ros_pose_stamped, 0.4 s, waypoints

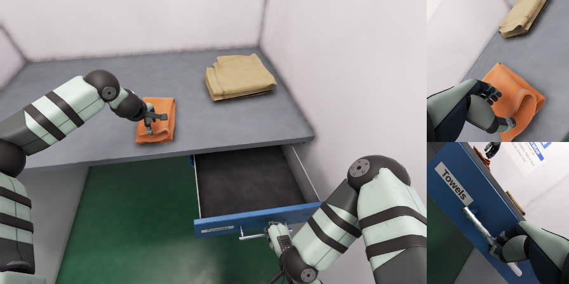R 356 -137 712, 40 10 -91, 88 22 42, 0, tips 13 35 104, 18 43 106, 4 40 102, -11 42 102. L 615 265 881, 2 0 -100, -99 -17 -2, 47, tips 13 -9 104, 18 -69 106, 3 -69 105, -11 -70 102. Base. Head 6 49. Camera 134 8 1374, 65 6 -75, 10 -100 0
right_pose: {position: {x: 0.3561, y: -0.1374, z: 0.7121}, orientation: {x: 0.600, y: 0.771, z: 0.167, w: 0.132}}
right_gripper: {position: 0.0000}
right_thumb: {thumb_x: 0.0132, thumb_y: 0.0352, thumb_z: 0.1041}
right_index: {index_x: 0.0175, index_y: 0.0433, index_z: 0.1056}
right_middle: {middle_x: 0.0039, middle_y: 0.0399, middle_z: 0.1022}
right_ring: {ring_x: -0.0108, ring_y: 0.0423, ring_z: 0.1021}
left_pose: {position: {x: 0.6153, y: 0.2647, z: 0.8814}, orientation: {x: -0.765, y: 0.644, z: -0.007, w: 0.008}}
left_gripper: {position: 0.0469}
left_thumb: {thumb_x: 0.0129, thumb_y: -0.0093, thumb_z: 0.1044}
left_index: {index_x: 0.0175, index_y: -0.0685, index_z: 0.1057}
left_middle: {middle_x: 0.0034, middle_y: -0.0690, middle_z: 0.1051}
left_ring: {ring_x: -0.0107, ring_y: -0.0695, ring_z: 0.1023}
base: {forward: 0.0000, left: 0.0000, turn_left: 0.000}
head: {pan: 0.098, tilt: 0.849}

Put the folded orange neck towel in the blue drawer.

right_pose: {position: {x: 0.3548, y: -0.1366, z: 0.7155}, orientation: {x: 0.600, y: 0.771, z: 0.167, w: 0.133}}
right_thumb: {thumb_x: 0.0181, thumb_y: 0.0627, thumb_z: 0.0897}
right_index: {index_x: 0.0157, index_y: 0.0240, index_z: 0.0963}
right_middle: {middle_x: 0.0041, middle_y: 0.0362, middle_z: 0.0996}
right_ring: {ring_x: -0.0100, ring_y: 0.0394, ring_z: 0.1001}
left_pose: {position: {x: 0.6226, y: 0.2667, z: 0.8470}, orientation: {x: -0.765, y: 0.644, z: -0.003, w: 0.005}}
left_gripper: {position: 0.0472}
left_thumb: {thumb_x: 0.0130, thumb_y: -0.0090, thumb_z: 0.1044}
left_index: {index_x: 0.0175, index_y: -0.0684, index_z: 0.1057}
left_middle: {middle_x: 0.0034, middle_y: -0.0686, middle_z: 0.1051}
left_ring: {ring_x: -0.0107, ring_y: -0.0691, ring_z: 0.1023}
base: {forward: 0.0001, left: 0.0000, turn_left: 0.000}
